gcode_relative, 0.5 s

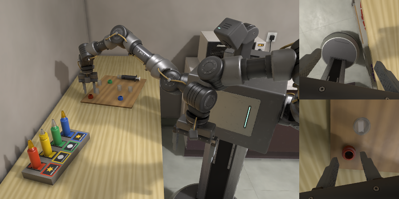R 13 -847 59, 0 0 -100, -59 80 0, 45. L 384 -45 214, 0 0 -100, 0 -100 0, 110. Base. Camera 966 117 742, -76 -43 -49, -50 87 1

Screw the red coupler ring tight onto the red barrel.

T1 G91 G1 X-0.2 Y-0.2 Z-26.6
